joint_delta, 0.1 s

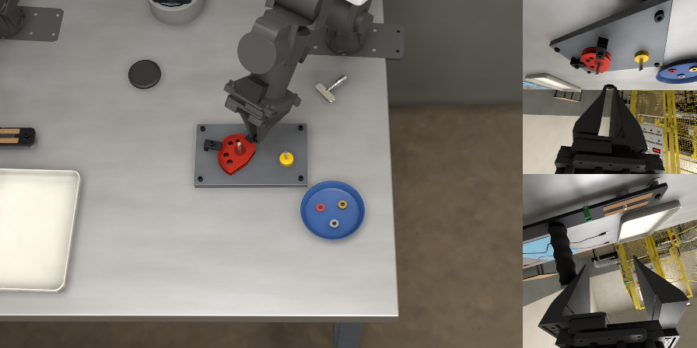R joints -20 -49 148 32 64 -13, 289 -316 115, 79 17 -59, -13 99 10, 75. L joints 28 -30 143 26 88 -2, 292 175 81, 57 -33 -75, 51 86 0, 13. Camera 897 286 1273, -41 -8 -91, -9 100 -5

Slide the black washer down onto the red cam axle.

L521516499486496498490
